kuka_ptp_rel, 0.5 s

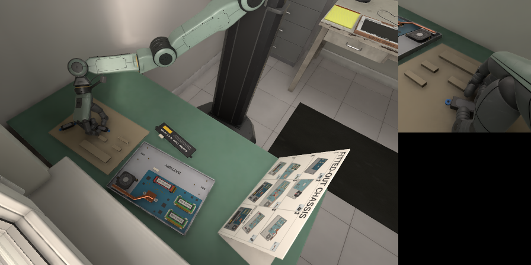R joints 41 52 41 44 -88 -46, 693 -309 11, -9 42 -90, 97 23 1, 10, tips 22 36 129, 24 77 130, 8 52 89, -13 48 79. Torso joints 514. Base. Camera 991 291 836, -52 -24 -82, -51 86 7

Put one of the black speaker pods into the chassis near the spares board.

PTP_REL {A1 0.01, A2 0.00, A3 -0.17, A4 0.01, A5 0.11, A6 -0.12}
GRIP(3.6)
SET_thumb({thumb_x 0.5, thumb_y 3.8, thumb_z 0.1})
SET_index({index_x 0.0, index_y -4.8, index_z 0.7})
